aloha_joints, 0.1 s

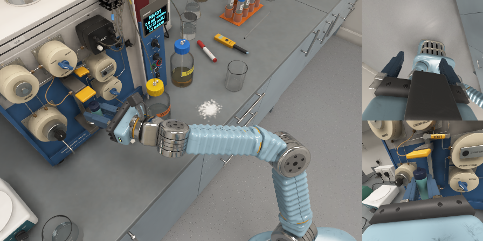R joints 48 11 58 71 -91 34 -122, 642 -468 1079, 89 -45 -6, -46 -89 -1, 25. L joints -30 12 -7 60 -19 115 16, 425 202 954, 0 0 -100, 0 -100 0, 94. Torso joints 250. Camera 448 -49 1635, -4 -56 -83, -100 7 0
[-0.526, 0.218, -0.127, 1.042, -0.325, 2.003, 0.280, 1.00, 0.835, 0.200, 1.004, 1.239, -1.591, 0.593, -2.126, 0.27, 0.250]

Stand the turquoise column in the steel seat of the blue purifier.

[-0.526, 0.218, -0.127, 1.042, -0.325, 2.003, 0.280, 1.00, 0.835, 0.200, 1.004, 1.237, -1.590, 0.593, -2.128, 0.17, 0.250]
